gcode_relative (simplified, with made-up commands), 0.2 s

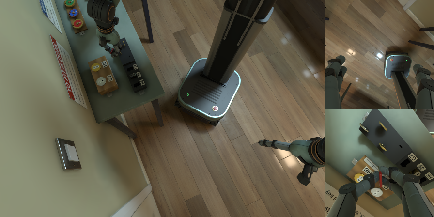R 383 -429 122, 10 -11 -99, -18 98 -13, 0, tips 0 -6 145, 12 6 146, -12 6 146. L 470 326 221, 0 0 -100, 0 -100 0, 126, tips 0 75 145, 12 -74 147, -12 -74 147. Base. Camera 668 32 863, -21 -18 -96, -49 87 -5

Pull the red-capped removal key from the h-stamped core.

T1 G91 G1 X-22.4 Y18.8 Z-0.5 A-3.7 B-0.1 C14.2 S0.0
